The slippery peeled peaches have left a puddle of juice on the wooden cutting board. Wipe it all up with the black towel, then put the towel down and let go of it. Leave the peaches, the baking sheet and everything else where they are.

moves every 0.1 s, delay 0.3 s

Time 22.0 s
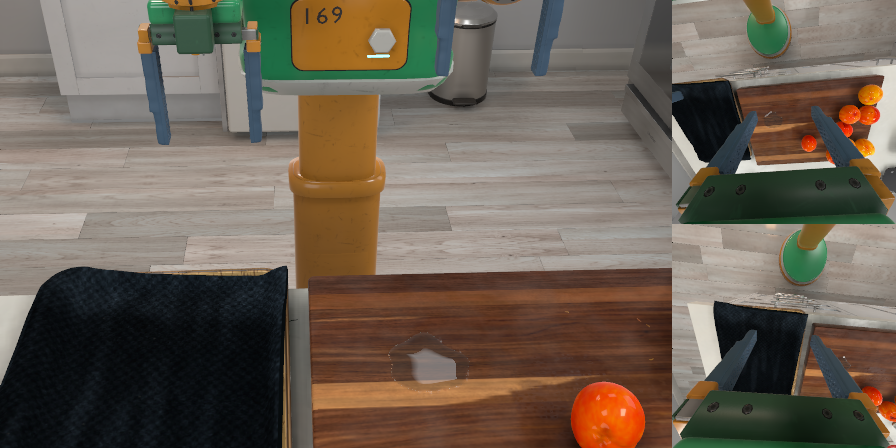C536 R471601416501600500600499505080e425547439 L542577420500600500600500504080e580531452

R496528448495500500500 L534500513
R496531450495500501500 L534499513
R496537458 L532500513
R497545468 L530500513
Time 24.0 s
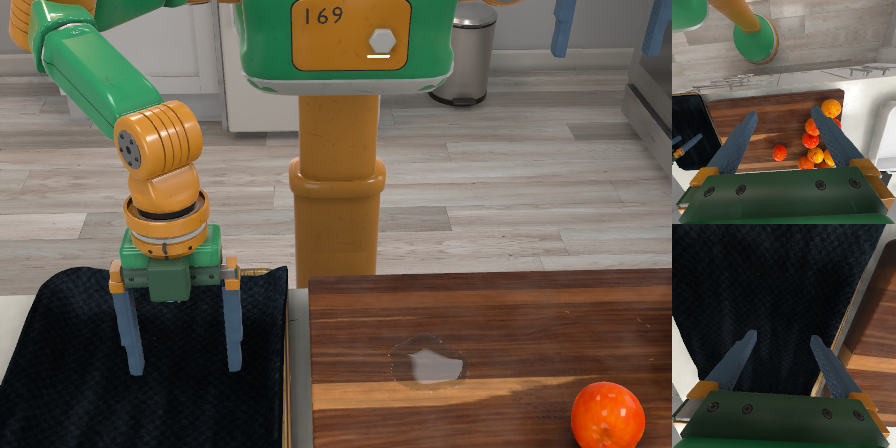C536 R468637380500600493600500507080e438565424 L569577429500600501600500503080e596541464

R500517501
R500516501
R500515501
R499509502
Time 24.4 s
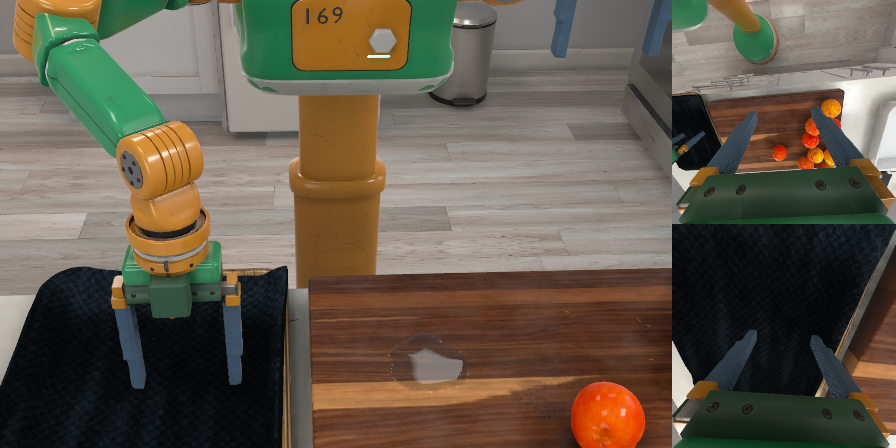C536 R468643380500600494600500507080e439568423 L569577429500600501600500503080e596541464

R499503502
hold
hold
R499503501499500500490
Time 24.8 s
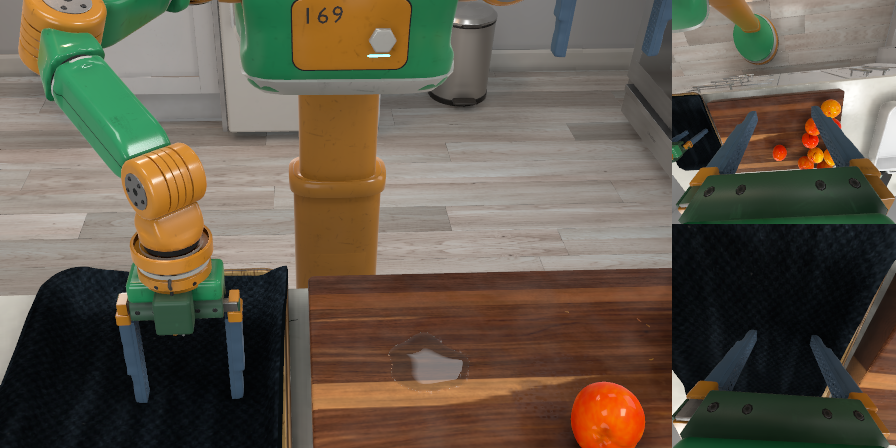C536 R468646380500600493600500507080e439570423 L569577429500600500600500503080e596541464

R499503501497500500490
R499502501497500500490
R499502501497500500490
R499502501497500500490
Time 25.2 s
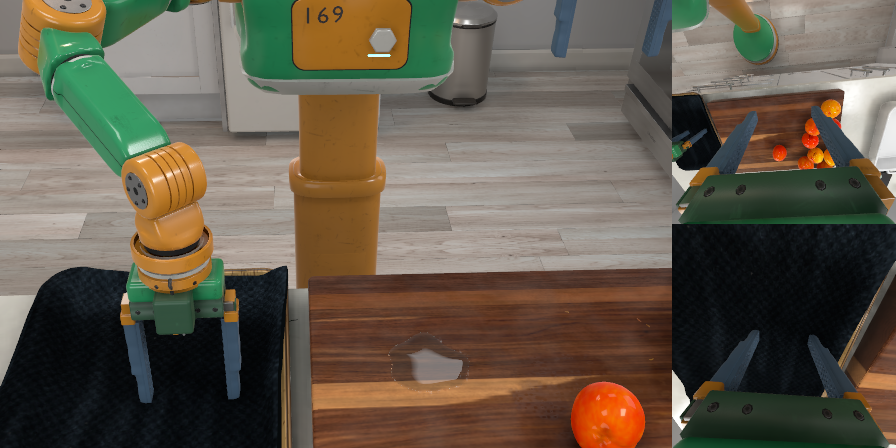C536 R468646380500600491600500507070e438569423 L569577429500600501600500503080e596541463

R499502501497500499490
R499502501497500499490
R499502501497500500490
R498502501497501500490
